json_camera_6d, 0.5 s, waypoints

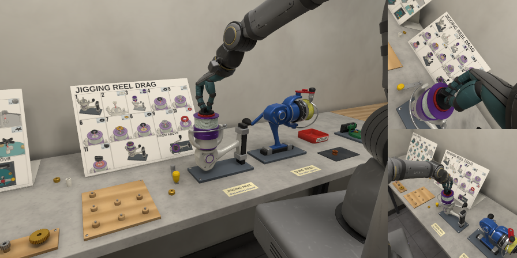R 34 -64 709, 0 94 33, -63 -25 74, 5, tips 10 29 103, 20 45 105, 6 48 105. Base. Camera 390, -1 -95 -33
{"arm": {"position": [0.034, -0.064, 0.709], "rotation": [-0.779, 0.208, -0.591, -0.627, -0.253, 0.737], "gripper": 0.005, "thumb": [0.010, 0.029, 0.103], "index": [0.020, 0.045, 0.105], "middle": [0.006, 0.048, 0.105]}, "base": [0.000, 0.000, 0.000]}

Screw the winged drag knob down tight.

{"arm": {"position": [0.034, -0.064, 0.707], "rotation": [-0.974, 0.080, -0.214, -0.228, -0.316, 0.921], "gripper": 0.000, "thumb": [0.019, 0.066, 0.080], "index": [0.015, 0.025, 0.094], "middle": [0.003, 0.024, 0.089]}, "base": [0.000, 0.000, 0.000]}
